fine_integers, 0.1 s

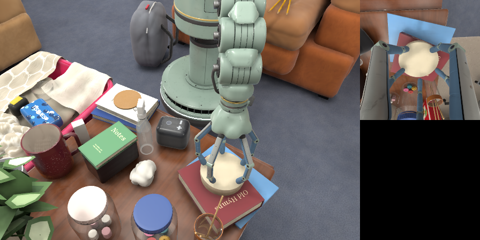R 687 -136 100, 14 -3 -99, 97 -20 15, 95, tips 0 -56 192, 50 -16 191, 31 42 191, -31 42 191, -50 -16 192. Camera 1075 -323 734, -66 12 -74, 18 98 0
68719,-13634,10001,23454,19042,1395,9500,0,-5642,19159,5021,-1631,19149,3078,4236,19114,-3075,4233,19100,-5030,-1634,19182

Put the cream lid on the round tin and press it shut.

70094,-14002,9574,23050,18696,1992,9077,0,-4900,19210,4985,-1652,19098,3109,4253,19117,-3106,4250,19103,-4997,-1656,19135
